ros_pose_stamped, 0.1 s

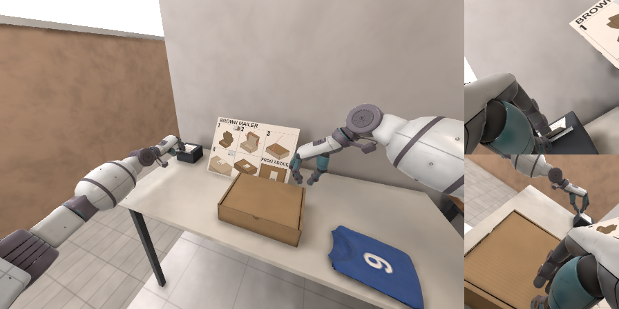R 793 -78 170, 0 1 -100, 11 99 1, 13, tips 21 41 153, 30 74 155, 6 75 154. L 992 548 90, 71 -6 -70, -70 6 -71, 0, tips 21 -48 153, 30 -67 155, 6 -68 154. Base. Head 17 29. Camera 242 26 549, 84 25 -49, 29 -96 0
right_pose: {position: {x: 0.7928, y: -0.0783, z: 0.1701}, orientation: {x: -0.056, y: -0.998, z: -0.004, w: 0.001}}
right_gripper: {position: 0.0127}
right_thumb: {thumb_x: 0.0215, thumb_y: 0.0413, thumb_z: 0.1532}
right_index: {index_x: 0.0296, index_y: 0.0743, index_z: 0.1546}
right_middle: {middle_x: 0.0057, middle_y: 0.0746, middle_z: 0.1541}
left_pose: {position: {x: 0.9921, y: 0.5479, z: 0.0904}, orientation: {x: -0.624, y: 0.680, z: -0.284, w: 0.260}}
left_gripper: {position: 0.0000}
left_thumb: {thumb_x: 0.0215, thumb_y: -0.0479, thumb_z: 0.1525}
left_index: {index_x: 0.0303, index_y: -0.0667, index_z: 0.1551}
left_middle: {middle_x: 0.0064, middle_y: -0.0679, middle_z: 0.1540}
base: {forward: 0.0000, left: 0.0000, turn_left: 0.000}
head: {pan: 0.291, tilt: 0.510}

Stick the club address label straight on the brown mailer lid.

right_pose: {position: {x: 0.7927, y: -0.0783, z: 0.1702}, orientation: {x: -0.056, y: -0.998, z: -0.004, w: 0.001}}
right_gripper: {position: 0.0126}
right_thumb: {thumb_x: 0.0217, thumb_y: 0.0415, thumb_z: 0.1537}
right_index: {index_x: 0.0296, index_y: 0.0745, index_z: 0.1547}
right_middle: {middle_x: 0.0057, middle_y: 0.0752, middle_z: 0.1544}
left_pose: {position: {x: 0.9934, y: 0.5472, z: 0.0944}, orientation: {x: -0.624, y: 0.680, z: -0.283, w: 0.260}}
left_thumb: {thumb_x: 0.0221, thumb_y: -0.0535, thumb_z: 0.1509}
left_index: {index_x: 0.0297, index_y: -0.0583, index_z: 0.1520}
left_middle: {middle_x: 0.0056, middle_y: -0.0665, middle_z: 0.1535}
base: {forward: 0.0000, left: 0.0001, turn_left: 0.000}
